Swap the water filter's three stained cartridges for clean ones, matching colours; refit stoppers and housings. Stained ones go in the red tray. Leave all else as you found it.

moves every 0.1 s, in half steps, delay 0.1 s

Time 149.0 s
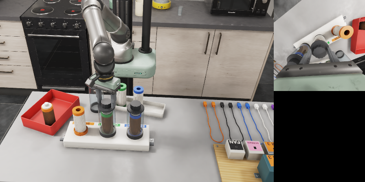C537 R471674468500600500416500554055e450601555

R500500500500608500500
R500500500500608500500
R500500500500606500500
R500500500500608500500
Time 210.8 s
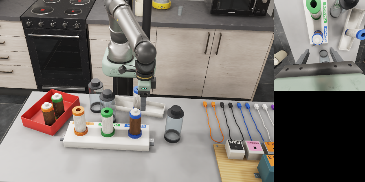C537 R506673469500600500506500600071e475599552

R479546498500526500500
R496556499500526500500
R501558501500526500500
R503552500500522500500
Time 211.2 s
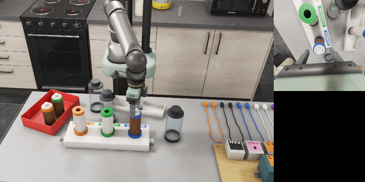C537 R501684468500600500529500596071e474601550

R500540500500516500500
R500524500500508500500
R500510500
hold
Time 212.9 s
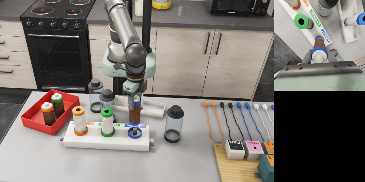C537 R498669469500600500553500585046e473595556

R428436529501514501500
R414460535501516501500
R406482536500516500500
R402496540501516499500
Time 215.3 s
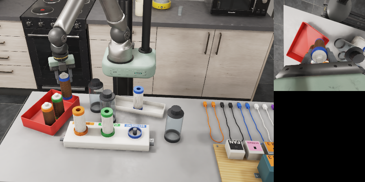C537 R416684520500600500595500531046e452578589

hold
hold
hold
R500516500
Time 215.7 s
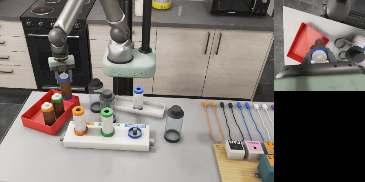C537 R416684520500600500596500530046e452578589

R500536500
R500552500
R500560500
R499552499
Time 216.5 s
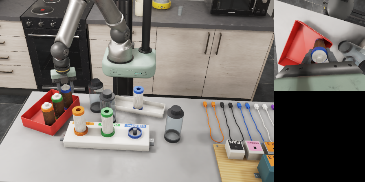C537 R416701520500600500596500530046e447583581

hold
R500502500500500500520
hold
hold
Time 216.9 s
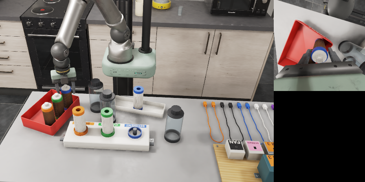C537 R416701520500600500596500530066e447583581

hold
R500498500
R500480500500496500500
R500458500500494500500
R500436500500492500500
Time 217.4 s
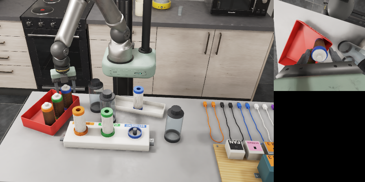C537 R416697520500600500595500532066e449582583

R503422500500492500500
R523424500500494500500
R548436500500494500500
R574456500501492499500
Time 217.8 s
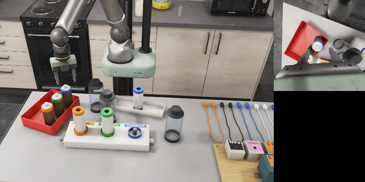C537 R421681520500600499593500537066e456577591

R593472500501492499500
R600484499500492500500
R603492499500492500500
R603498499500494500500
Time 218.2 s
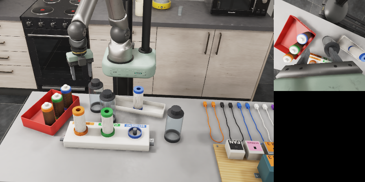C537 R443676521500600500590500543066e465573597

R605502501500494500500
R605504501501492499500
R603506499501492499500
R603508499500492500500
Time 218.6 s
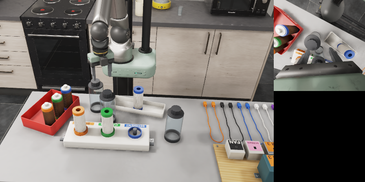C537 R464677521500600500588500547066e469572599

R603508499500494500500
R603512499500494500500
R602516501499492499500
R596522501500492497500
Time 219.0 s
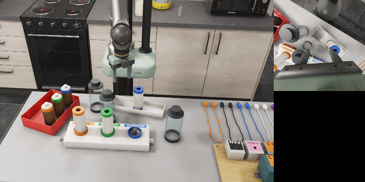C537 R487679521499600500586501552066e473572597

R586528499501492499500e503510466
R564530499500492500500
R537528500500494500500
R518522502499494499500
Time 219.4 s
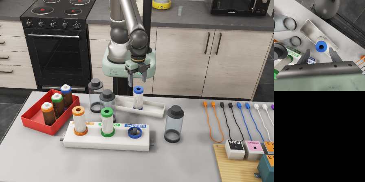C537 R504686522499600500582500557066e476575590

R506516500499492499500
R500508500500494500500
R499504499
hold
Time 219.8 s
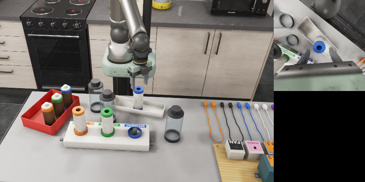C537 R505688522500600500580500560066e476575588

hold
hold
R497516503500500500497
R494532506
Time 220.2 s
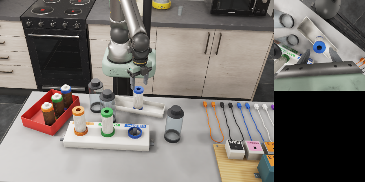C537 R505690522500600500580500560063e475576588

R496542504
R497544503
R500538500
R500528500
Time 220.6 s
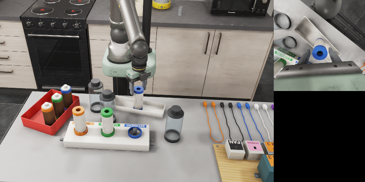C537 R504699523500600500580500560063e475578582

R500516500
R500504500
hold
hold
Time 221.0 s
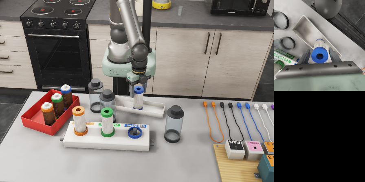C537 R504701523500600500580500560063e475579580

R500500500500500500479
hold
hold
hold
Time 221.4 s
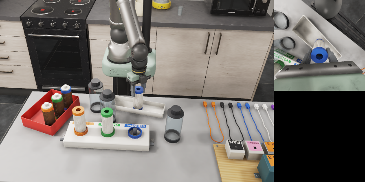C537 R504701523500600500580500560049e475579581

R500496500
R500480500500500500492
R499464499
R499454493
R500452480
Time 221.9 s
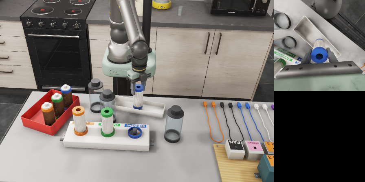C537 R504697523500600500580500560049e475577584

R497456452
R493462425
R492468409
R492472404
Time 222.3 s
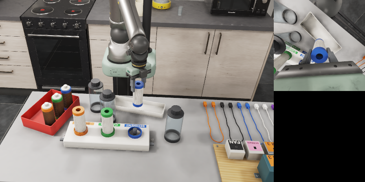C537 R503686510500600500580500560049e474579579

R492476401
R492480398
R492482398
R492484401
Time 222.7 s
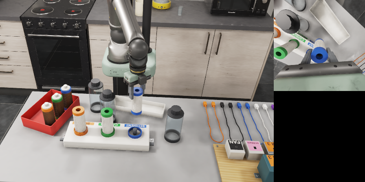C537 R502681491500600500580500560049e473586568

R492488412
R495494426
R497506452
R499516476
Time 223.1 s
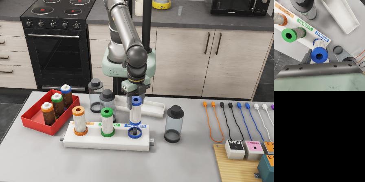C537 R501679471500600500580500560049e474597554

R500516492
R500510497
R500508500
hold
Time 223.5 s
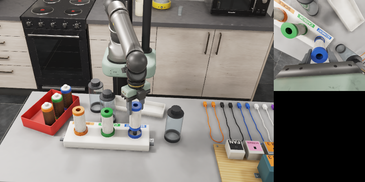C537 R501682468500600500580500560049e475600551

hold
hold
R500508503
R500518503
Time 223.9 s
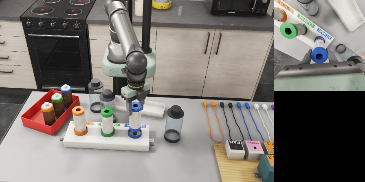C537 R501683468500600500580500560049e475600551

R500522500
R500524500
R500526500
R500528500
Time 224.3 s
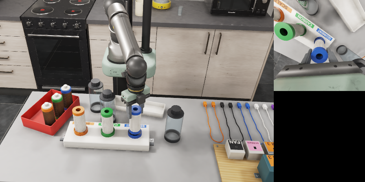C537 R501688468500600500580500560049e475601550

R500524500
R500516500
hold
R500504500
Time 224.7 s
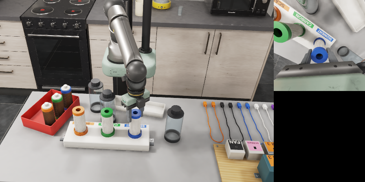C537 R501692468500600500580500560049e475602549

hold
hold
R500504500500500500517
hold
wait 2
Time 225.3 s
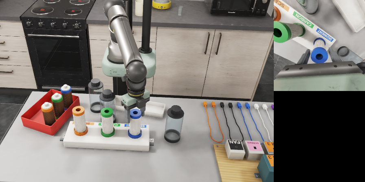C537 R501693468500600500580500560066e475603549

R500488500
R500470500
R500456500
R500450500
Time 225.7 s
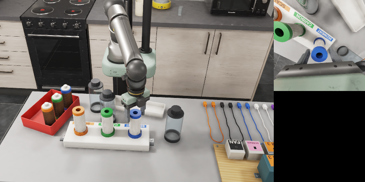C537 R501689468500600500580500560066e475602550

R489456508
R469466520e476478524
R448476532e466470534
R428484546
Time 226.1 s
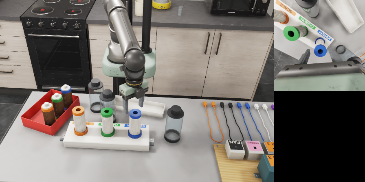C537 R497680470500600500580500560066e472598554

R418486553
R413490555
R413494555
R416496555
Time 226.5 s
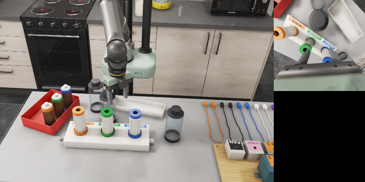C537 R477677482500600499580501560066e463587568

R415496556
R413496555
R413498555
R413500555
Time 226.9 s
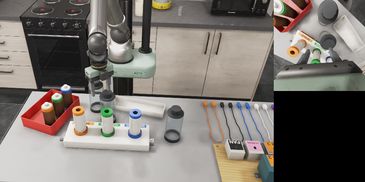C537 R460676493500600499580500560066e459582577

R413500555
R415502553
R415506553
R416508555
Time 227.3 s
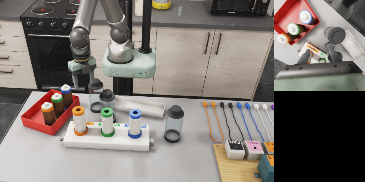C537 R438676506500600499580500560066e454579587

R418512553
R422518549
R436524541
R459524527
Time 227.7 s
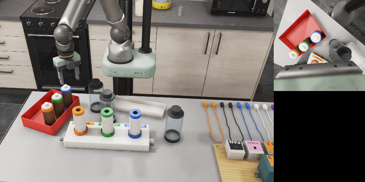C537 R422679516500600500580500560066e451578591

R479522515
R491518506
R497512500
hold
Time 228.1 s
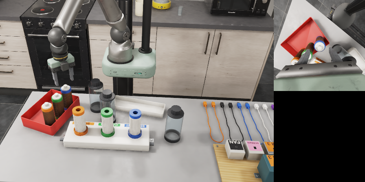C537 R416684520500600500580500560066e449579591

R501502499
hold
hold
hold
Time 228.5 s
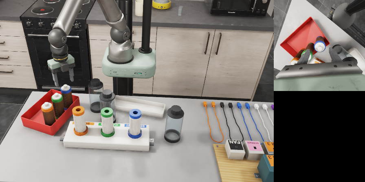C537 R416685520500600500580500560066e448579590

R500516500501500499466
R500530500
R500530500
R501522501
